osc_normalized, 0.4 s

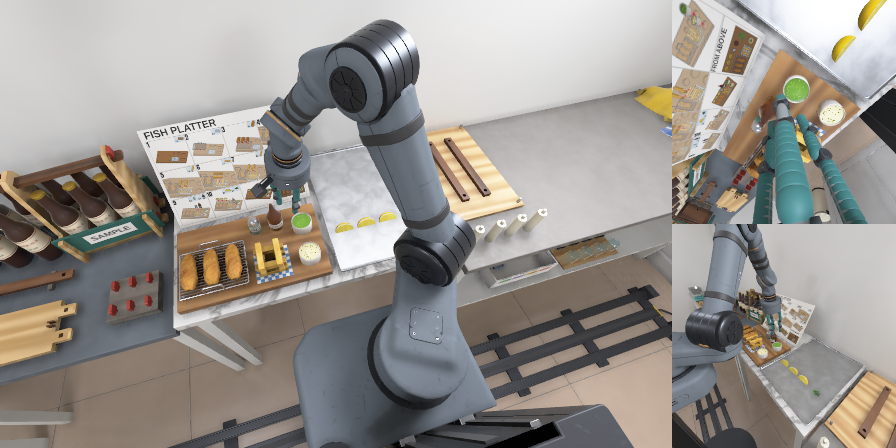R 524 133 150, 18 7 -98, -23 -97 -11, 42. Base. Camera 7 149 801, 53 -15 -84, -27 -96 0

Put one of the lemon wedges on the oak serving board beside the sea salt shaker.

[-0.008, -0.187, -0.029, -0.016, 0.074, 0.675, 0.35, 0.000, 0.000, 0.000]
